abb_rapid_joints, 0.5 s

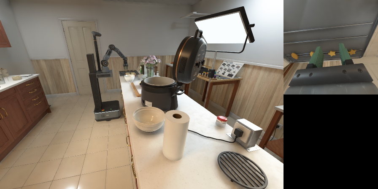R joints -19 26 112 -1 42 106, 457 136 73, 0 -1 -100, -100 -6 0, 46. Torso joints 568. Base. Camera 204 -2320 545, 21 89 -40, 97 -24 -1
MoveAbsJ [-19.1,25.9,112.5,-0.6,41.7,106.3], vmax, fine, tool0;
g_MoveTo 46.2;
Set_torso [568.4];
Set_base [0.0,0.0,0.0];

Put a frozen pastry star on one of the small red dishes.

MoveAbsJ [-26.3,31.1,106.9,-0.1,41.7,117.1], vmax, fine, tool0;
